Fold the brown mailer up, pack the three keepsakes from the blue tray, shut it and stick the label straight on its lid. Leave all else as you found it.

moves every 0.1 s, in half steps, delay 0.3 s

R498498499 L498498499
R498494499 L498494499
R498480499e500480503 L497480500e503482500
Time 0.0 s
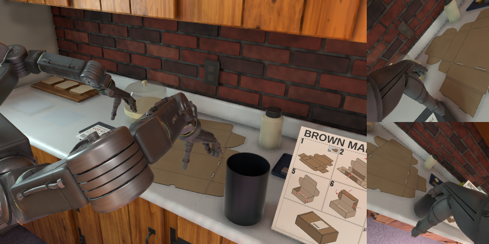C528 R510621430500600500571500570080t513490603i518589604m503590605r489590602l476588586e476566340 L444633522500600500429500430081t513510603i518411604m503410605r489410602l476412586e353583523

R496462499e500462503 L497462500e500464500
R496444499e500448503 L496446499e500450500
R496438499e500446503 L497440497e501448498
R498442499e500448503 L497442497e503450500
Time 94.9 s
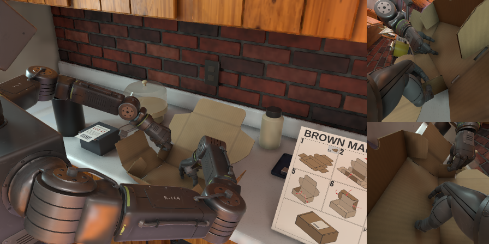C528 R505670467500600501443500582042t513502604i512577605m505536563r492534556l482533550e519619376 L483658498522591535415500553000t512470591i516459592m506462552r491464547l482465543e385592495

Ri501502500 L473542465
Ri501502500 L480542472497498503500t511477482i505519480m499500503
Ri501503500 L489534485
L496522493
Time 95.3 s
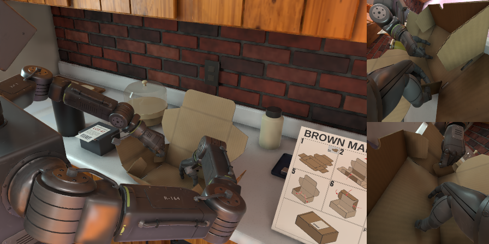C528 R505670467501600500443500582041t513503604i512578605m505536563r492534556l482533550e519619376 L477662491521590537413500549000t508470591i516460591m506462549r491464547l482465543e381594495

hold
Rt499502501i502504500 Lt511475481i505517482
hold
Ri502505499
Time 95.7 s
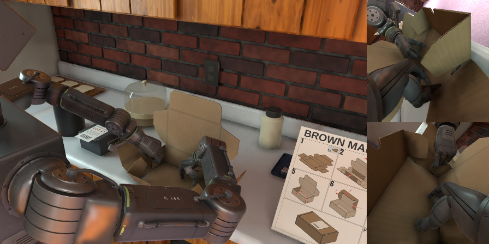C528 R505670467501600500443500582041t513504604i512578605m505536563r492534556l482533550e519619376 L475664489520591537412500548000t509471591i517461591m506462549r491464547l482465543e379596495

Rt499501500
R500524497
R503504497t499501500
R503478497 Lt512475480
R501442499
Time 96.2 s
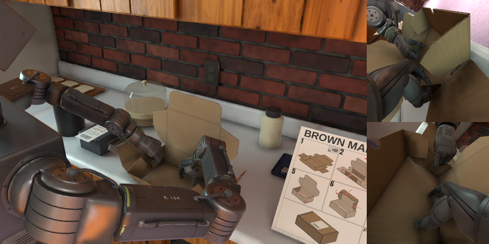C528 R505670467501600500443501582043t513503604i513581604m505536562r492534556l482533550e519619376 L475665489520591537412500548000t509471591i517461591m506462549r491464547l482465543e380596495

R500408497t500497500i499499500
R501396489501498501500t501495500i499498501
R503402476500494500500t501495500
R510420458500488500500t501496499
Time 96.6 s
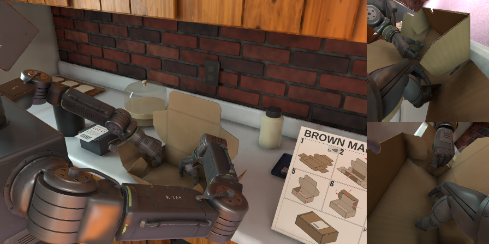C528 R505664467501600500443501582043t512504604i514583604m505536563r492534556l482533550e521615375 L476665489520591537412500548000t510471591i517461591m506462549r491464547l482465543e379596495

R515436443500482500500e523468457 Lt511475480i505517483
R519448432499480501500
R519454432499480501500
R512468451499486501500
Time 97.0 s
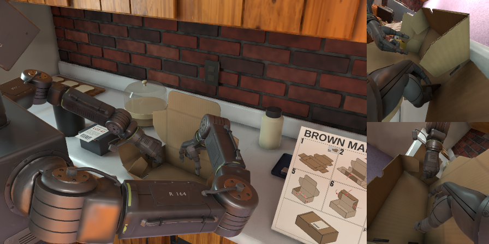C528 R506648462501600501439500580047t513499604i513581605m505536562r492534556l482533550e525609370 L476665489520591537412500548000t511471591i517461591m506462549r491464547l482465543e379596495

hold
hold
hold
hold
